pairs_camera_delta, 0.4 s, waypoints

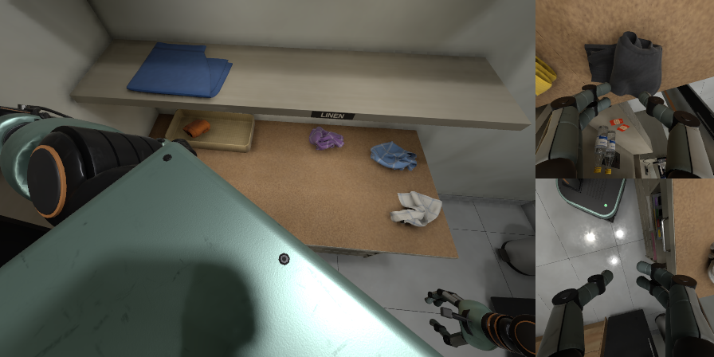R 448 359 540, -5 39 92, 27 -88 39, 32, tips 0 -25 145, 12 24 147, -12 24 146. L -292 86 794, -11 71 70, 87 41 -27, 38, tips 0 28 145, 12 -27 147, -12 -27 147. Base. Head 40 62. Camera 1633, 0 -47 -88

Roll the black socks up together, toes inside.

R: position x=+0 y=+1 z=+0 rotation rx=+0.0 ry=+0.0 rz=+0.0 grip=+1 thumb thumb_x=+0 thumb_y=+0 thumb_z=+0 index index_x=+0 index_y=+0 index_z=+0 middle middle_x=+0 middle_y=+1 middle_z=+0 | L: position x=+18 y=+9 z=-6 rotation rx=+21.5 ry=-7.7 rz=+5.6 thumb thumb_x=+0 thumb_y=+0 thumb_z=+0 index index_x=+0 index_y=-1 index_z=+0 middle middle_x=+0 middle_y=-1 middle_z=+0 | base forward=+0 left=+0 turn_left=+0.0
